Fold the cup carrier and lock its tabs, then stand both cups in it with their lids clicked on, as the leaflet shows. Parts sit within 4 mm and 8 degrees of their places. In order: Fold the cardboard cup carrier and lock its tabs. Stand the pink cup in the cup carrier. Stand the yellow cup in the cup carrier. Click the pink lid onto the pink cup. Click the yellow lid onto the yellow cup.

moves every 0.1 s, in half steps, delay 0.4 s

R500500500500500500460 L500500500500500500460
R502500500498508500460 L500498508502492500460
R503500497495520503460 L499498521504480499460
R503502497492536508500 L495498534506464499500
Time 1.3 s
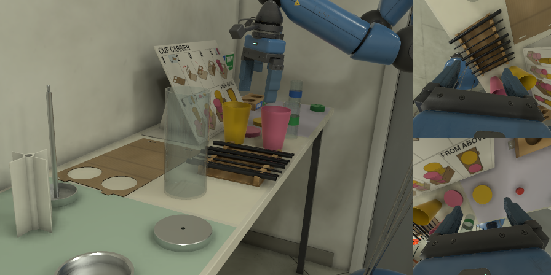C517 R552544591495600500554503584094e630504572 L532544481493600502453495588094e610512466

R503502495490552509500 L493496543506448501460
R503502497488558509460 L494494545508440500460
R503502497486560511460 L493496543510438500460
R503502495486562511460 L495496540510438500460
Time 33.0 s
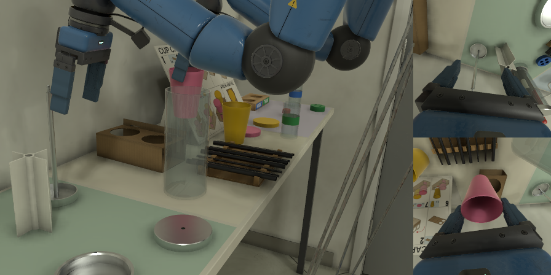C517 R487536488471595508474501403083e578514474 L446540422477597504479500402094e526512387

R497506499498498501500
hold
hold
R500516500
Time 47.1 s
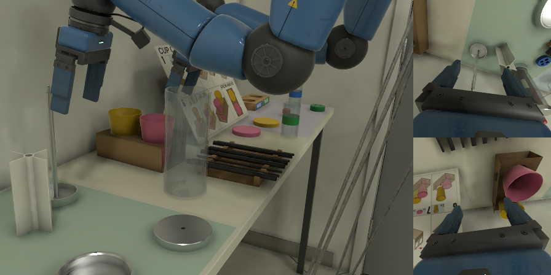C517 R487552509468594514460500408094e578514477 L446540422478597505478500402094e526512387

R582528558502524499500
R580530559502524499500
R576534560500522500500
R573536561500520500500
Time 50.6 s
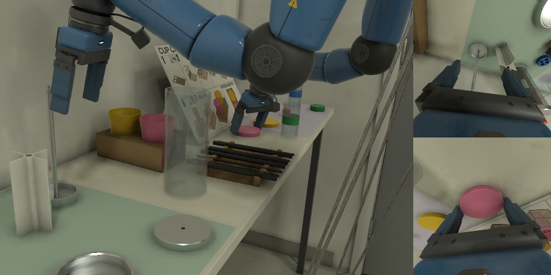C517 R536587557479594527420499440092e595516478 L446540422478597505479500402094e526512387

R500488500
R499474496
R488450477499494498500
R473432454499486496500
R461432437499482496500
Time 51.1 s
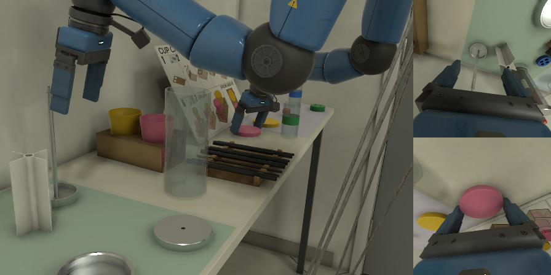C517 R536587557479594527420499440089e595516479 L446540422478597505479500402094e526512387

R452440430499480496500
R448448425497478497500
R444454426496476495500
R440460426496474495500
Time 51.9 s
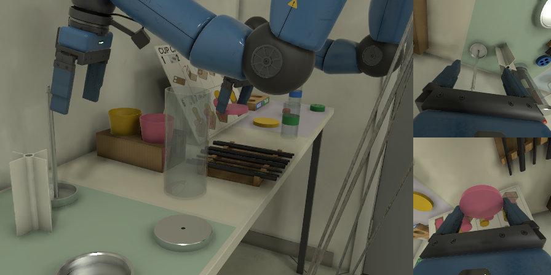C517 R520564534478595521437502423089e596517474 L446540422477597504479500402094e526512387

R431472425496472495500
R430476427497474497500
R428480428497476497500
R428482428496476495500
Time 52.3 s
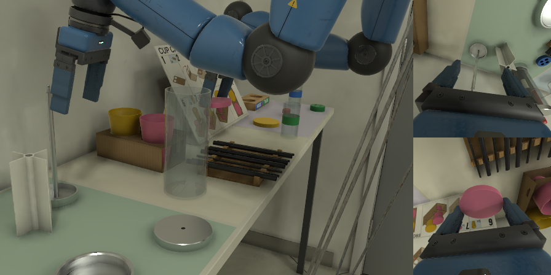C517 R506556518478597514453502412089e591516476 L446540422477597504479500402094e526512387

R426486429497476497500
R426494429497480497500
R430502434497482497500
R444514450497486499500
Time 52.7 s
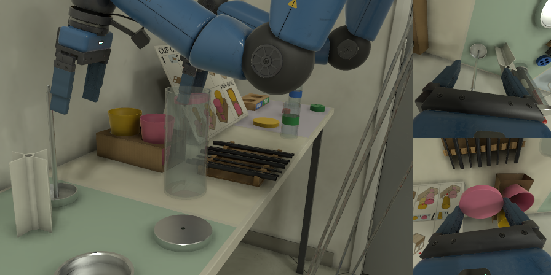C517 R490552502479598508471501404089e579514477 L446540422477597504479499402094e526512387

R463522468500490500500
R485514486
hold
R503500501498500501500
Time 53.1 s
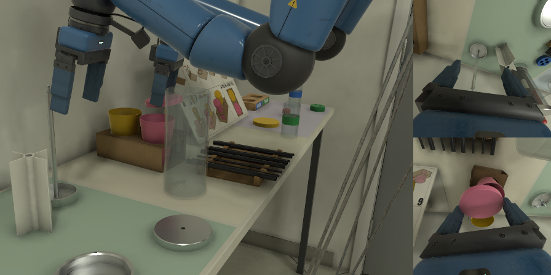C517 R475551487481598503486500401089e565509475 L446540422477597504479500402094e526512387

hold
R500500500
R500500500500500500490
R500508500501500502500
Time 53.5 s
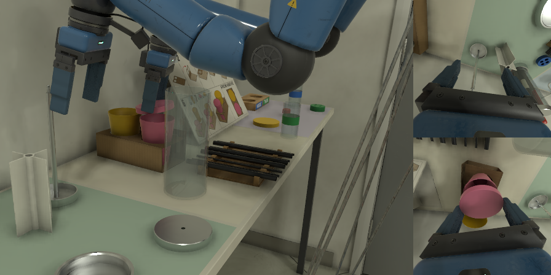C517 R471554484481598502489500401089e561508474 L446540422478597505479500402094e526512387

R502514499499500504500
R502518499
R502516499
R504510499
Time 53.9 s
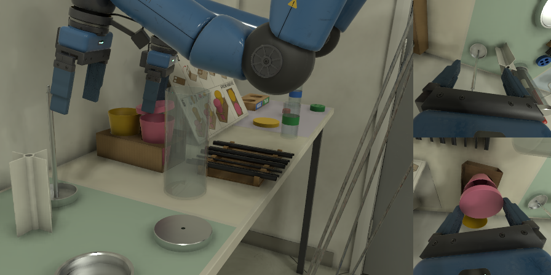C517 R471554484481598502489500401089e561508475 L446540422478597505479500402094e526512387

R504502499
R504500501
R506500500501500502500
R506504500501500510500
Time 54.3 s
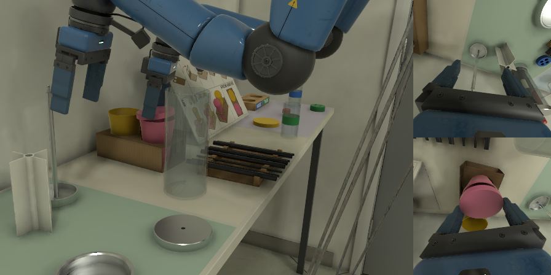C517 R472558484480598501489499401089e563508474 L446540422477597505479500402094e526512387

R502506499503500520500
R502508499501500521500
R500510500502500516500
R498510501501500510500
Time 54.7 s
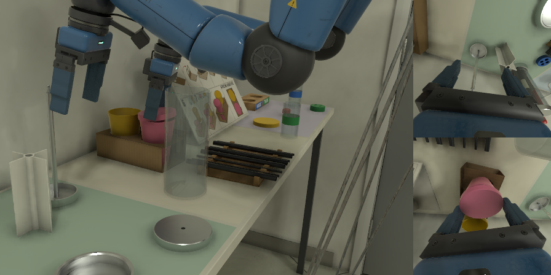C517 R473558484479598501489499401089e564509474 L446540422478597505479500402094e526512387

R497508499
R498512501
R500518500
R502524499
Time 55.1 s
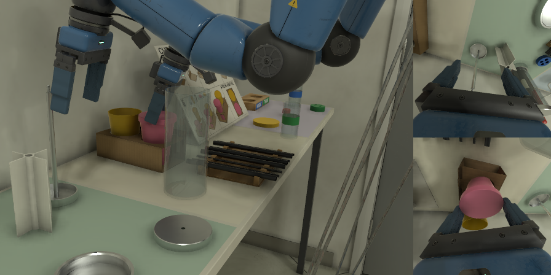C517 R473560484466594503489499401089e572512473 L446540422477597505479500402094e526512387

R502530499
hold
hold
R500518500
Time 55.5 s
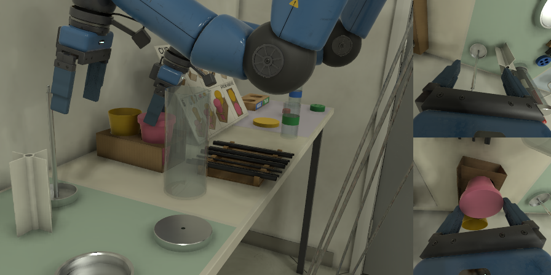C517 R472561484464593503489499401089e572512473 L446540422477597505478500402094e526512387

R502508499
R502506499
hold
hold
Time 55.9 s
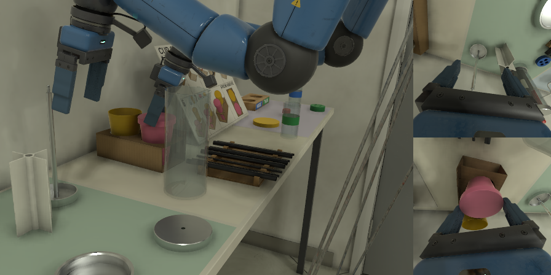C517 R473561484463593504489500401089e573512473 L447540422477597505478500402094e526512387

hold
R502502499499500498510
R502500499
R500498500
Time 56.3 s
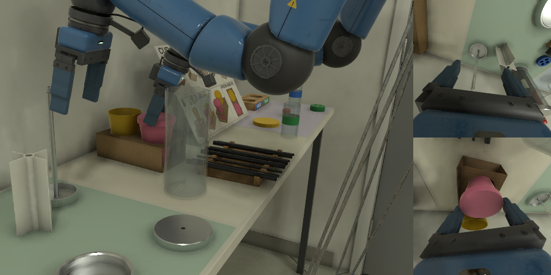C517 R472561484464593503489499401089e573513473 L446540422478597505479500402094e526512387

R500496500
R502486499
R507474502
R517460511500504500500
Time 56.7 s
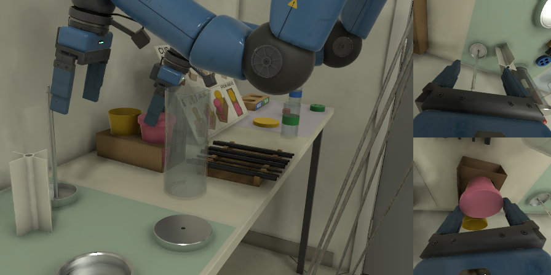C517 R473561484464593503489499401089e573513473 L446540422477597505479500402094e526512387

R528450524500510500500
R547462549500520500500
R565484570500526500500
R573498580500530500500
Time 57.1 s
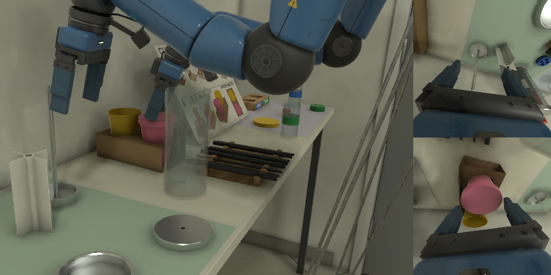C517 R474557484464593503489499401094e573512473 L446540422478597505479500402094e526512387

R574504582500534500500
R572510583501538497500
R571514581501540497500
R571516581500540500500
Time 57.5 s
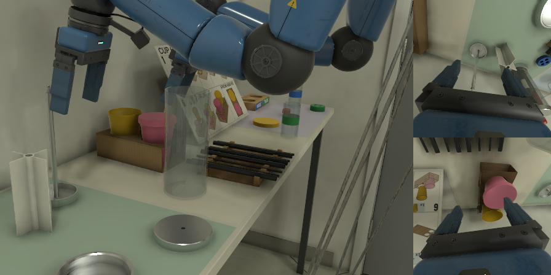C517 R485551496465593509474499404094e580514474 L446540422478597505478500402094e526512387

R572516583502542499500
R572516583502542499500
R571518581502542499500
R571518581502544499500
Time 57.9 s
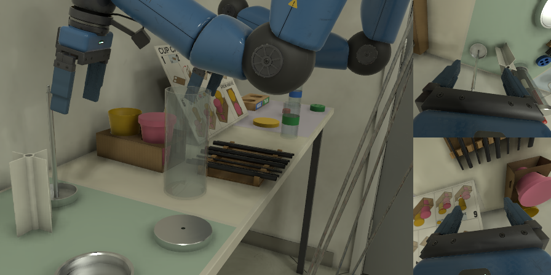C517 R501553514469593518447499415094e590516475 L446540422478597505478500402094e526512387

R573520580500544500500
R571522581500544500500
R571524581502542499500
R569524582502540499500
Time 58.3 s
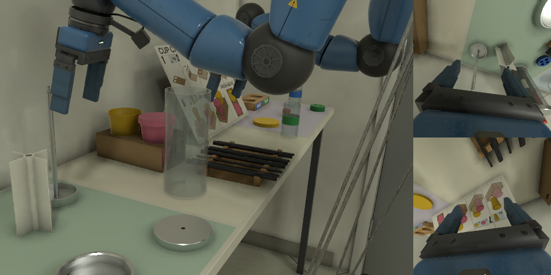C517 R517557532477593527423499436094e596517474 L446540422478597505478500402094e526512387

R568526580502540499500
R568528580501538497500
R567530580501536497500
R566534579502532499500
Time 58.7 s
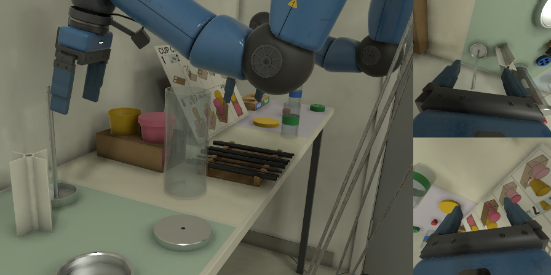C517 R533562550486593533407499464094e597517474 L446540422478597505478500402094e526512387

R560538574502528499500
R543538557500522500500
R524534538500514500500
R509520520
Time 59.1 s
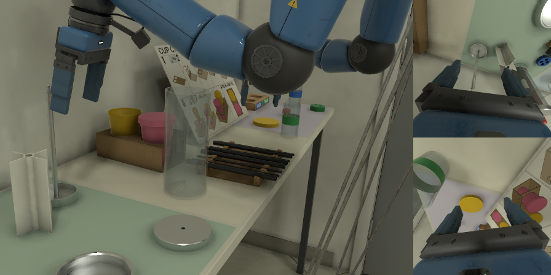C517 R548568568497593536400500492094e594516480 L446540422478597505478500402094e526512387

hold
R500498500502500499500
hold
R500500500
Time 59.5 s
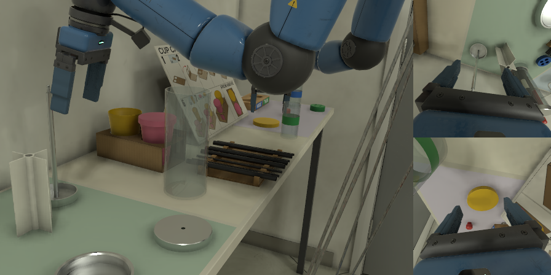C517 R556576579502593536400500506094e592515487 L446540422477597505478500402094e526512387

R499508504
R500518511
R501526515
R500530517
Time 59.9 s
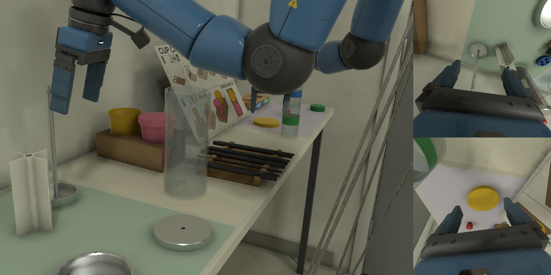C517 R556576579502593536400500507094e592515487 L446540422478597505479500402094e526512387

R500528519
R502522518
R501518515
R500514513
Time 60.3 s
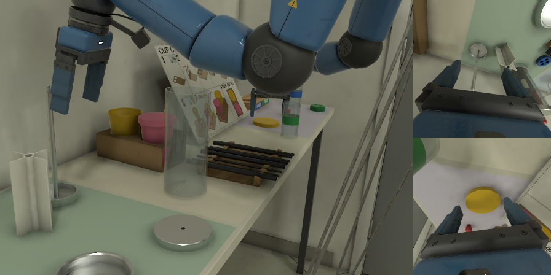C517 R556581582502593536400500507094e591514490 L446540422478597505479500402094e526512387

R501510510
R501506508
hold
hold
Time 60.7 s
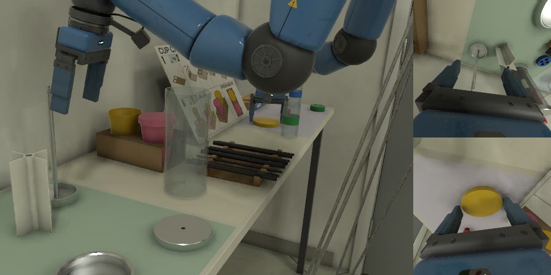C517 R556586586502593536400500507094e589513494 L446540422477597505479500402094e526512387

hold
hold
R500500500500500500495
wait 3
R502498499500500500495
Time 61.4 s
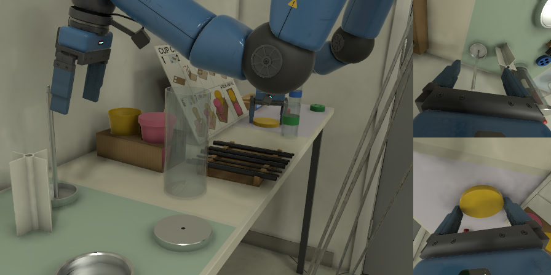C517 R556587587502593536400500507094e589512496 L446540422478597505479500402094e526512387

hold
R500498500
R499488498
R495472493500498500500
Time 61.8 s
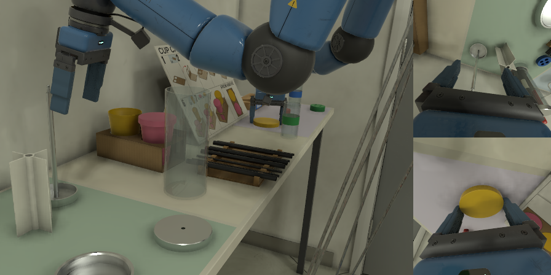C517 R556587587502593536400500507090e589512496 L446540422478597505479500402094e526512387

R484454466498490501500
R469440437497482499500
R459440419497478499500
R452446413497476499500
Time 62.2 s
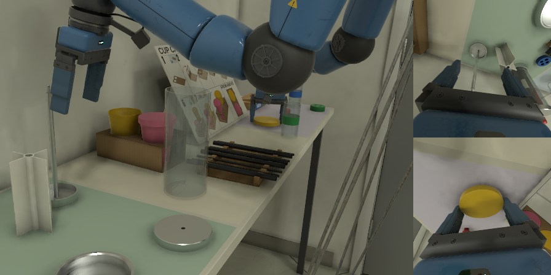C517 R556585587502593536400500506090e589513495 L446540422478597504479500402094e526512387

R446454413497472497500
R442458414497470497500
R440460415497468497500
R438462414495466498500
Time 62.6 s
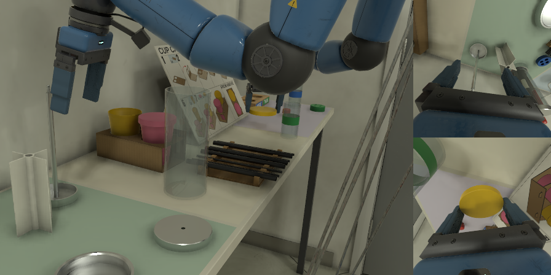C517 R550575575499594535400500495090e592515486 L446540422478597504479499402094e526512387

R432464416496464499500
R428466417496464499500
R426468418495464498500
R423468421495464498500
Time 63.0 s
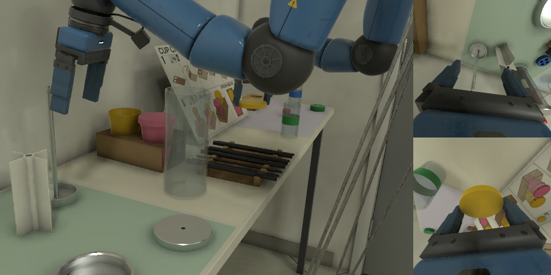C517 R537564554493594532405503470090e595516477 L446540422478597504479499402094e526512387

R420472424495464498500
R416474426497462497500
R415476428497462499500
R411478429496464499500
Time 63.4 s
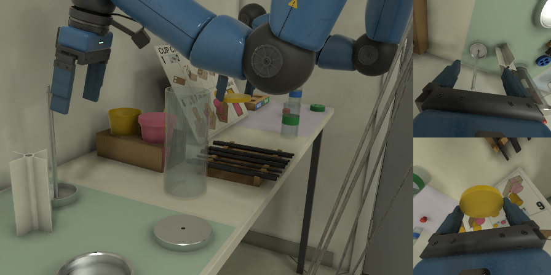C517 R521556536486595527416503446090e594517475 L446540422477597504479500402094e526512387

R411484434495464498500
R408486439495466498500
R403488443496468499500
R400492446497468499500
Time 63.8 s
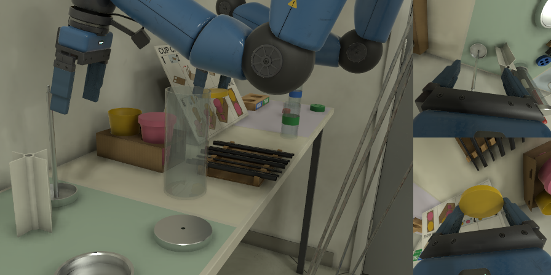C517 R503551520482596520434503425090e586515477 L446540422477597504479500402094e526512387

R400496452497470499500
R398500458496472499500
R397508466497474499500
R401516473497476499500
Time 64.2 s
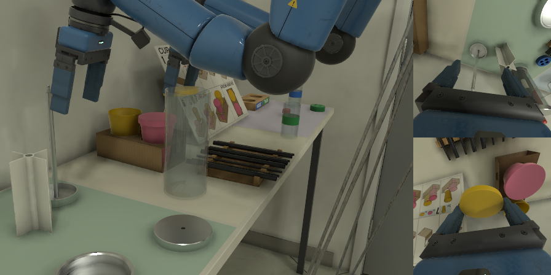C517 R482548507479597512456502410090e572512479 L446540422477597504479500402094e526512387

R422520483498482501500
R447522493498488501500
R474514499
hold
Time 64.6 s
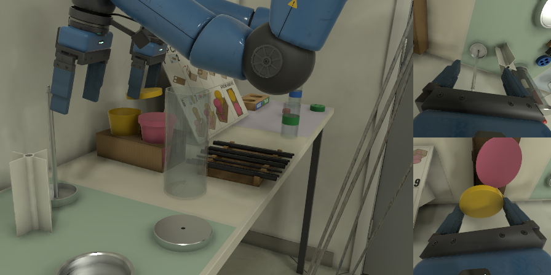C517 R463549499479598507473501404090e553502480 L446540422477597504479500402094e526512387

R503500501501500502500
hold
R500502500500500500490
R500510500500500500500
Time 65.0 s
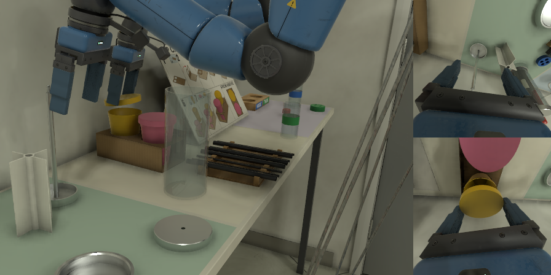C517 R450553496479598503483500401090e541493481 L446540422478597504479500402094e526512387

R502520499501500502500
R504522499
R502516499
R504508501
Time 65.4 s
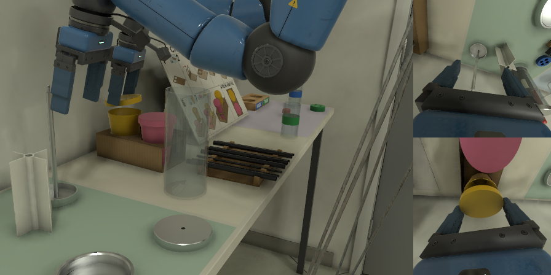C517 R450554496479598503483500401090e541494481 L446540422477597505479500402094e526512387

R506502500
R506500498
R504500499501500502500
R504504499501500510500
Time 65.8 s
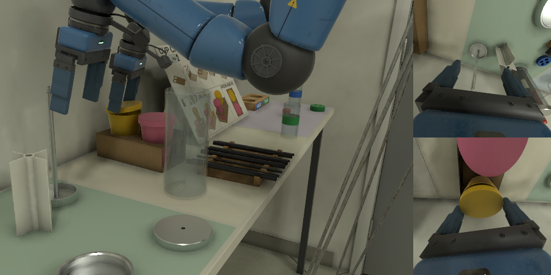C517 R450558496478597504483500401089e542494480 L446540422478597505479500402094e526512387

R504508499502500518500
R503510501503500520500
R501508502504500518500
R498508501
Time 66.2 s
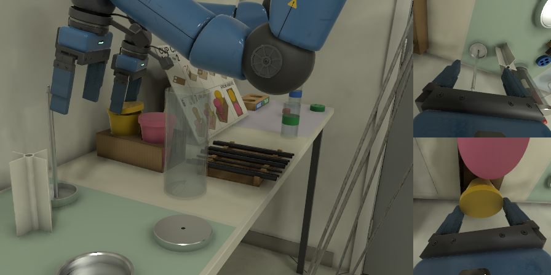C517 R451558496476597504483500401089e543496480 L446540422478597505479500402094e526512387

R497508499
R497512499
R500520500
R502528499
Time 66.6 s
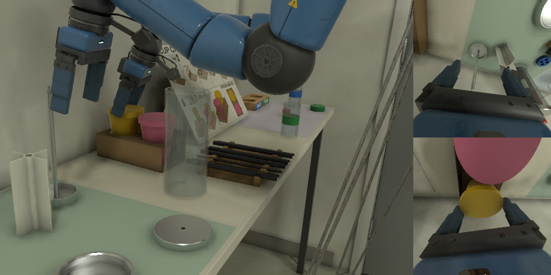C517 R452560496464593506483500401089e551502479 L446540422477597505479500402094e526512387

R502534499500500500500
hold
hold
R502522499
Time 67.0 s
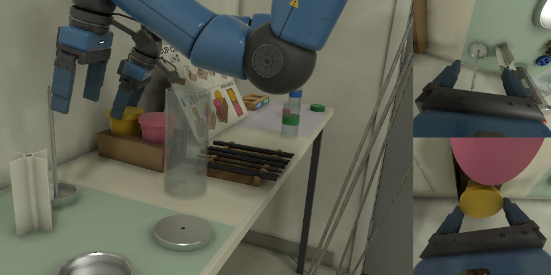C517 R451561496463593507483500401089e551501479 L446540422477597505478500402094e526512387

R502510499
R502508499
hold
hold
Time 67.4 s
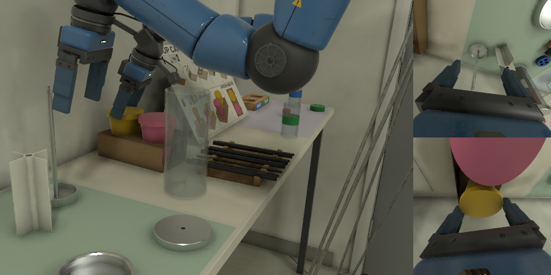C517 R451561496462592507483500401089e551502479 L447540422477597505478500402094e526512387

hold
R502504499499500498510
R502500499
hold
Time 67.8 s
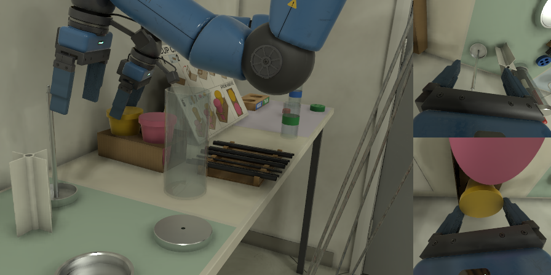C517 R451561496463592507483500401089e552502479 L446540422477597505479500402094e526512387

R502498499
R504488501
R504474501
R509456501
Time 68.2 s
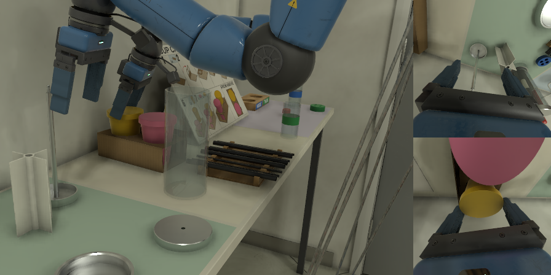C517 R451561496463592507483500401089e552502479 L446540422478597505479500402094e526512387

R518438502
R537430510
R558430520
R573438527
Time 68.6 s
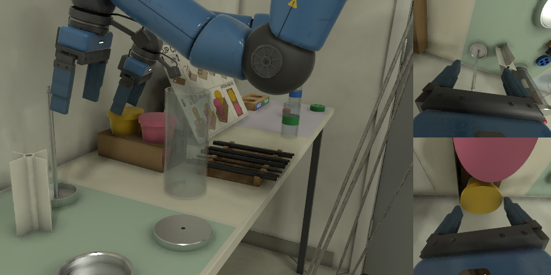C517 R452558496463593507483500401094e552502479 L446540422478597505479500402094e526512387

R576448530
R565462528
R547476519
R525488510
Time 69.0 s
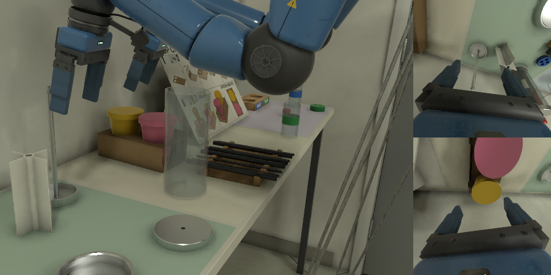C517 R462542499463593507483500401094e558506479 L446540422478597505478500402094e526512387

hold
hold
hold
hold
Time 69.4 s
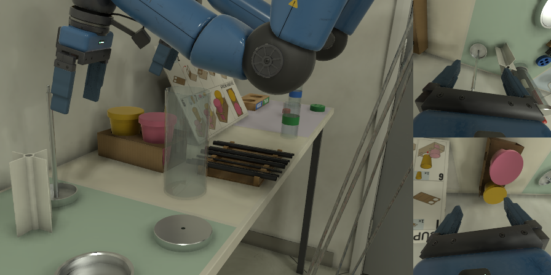C517 R474535504463593506483500401094e567510480 L446540422477597505478500402094e526512387

hold
hold
hold
hold
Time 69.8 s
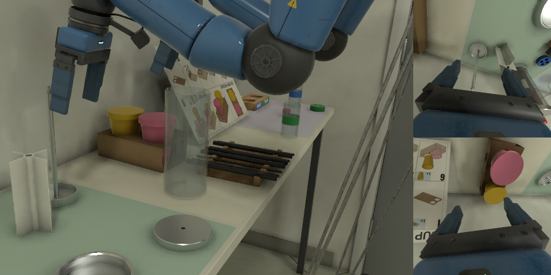C517 R474535504463593507483500401094e567510480 L446540422478597505479500402094e526512387

hold
hold
hold
hold
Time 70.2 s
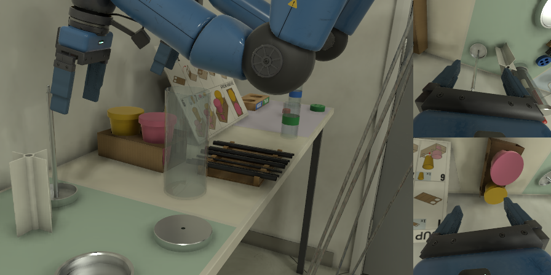C517 R474535504463593507483500401094e567510480 L446540422478597505479500402094e526512387

hold
hold
hold
hold
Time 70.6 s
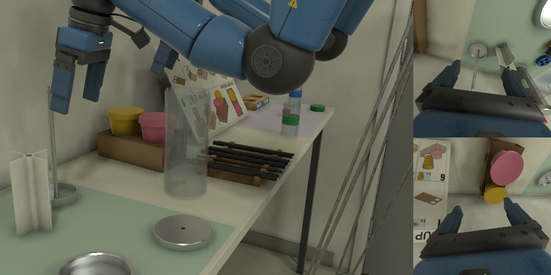C517 R474535504463593507483500401094e567510480 L446540422478597505479500402094e526512387

done
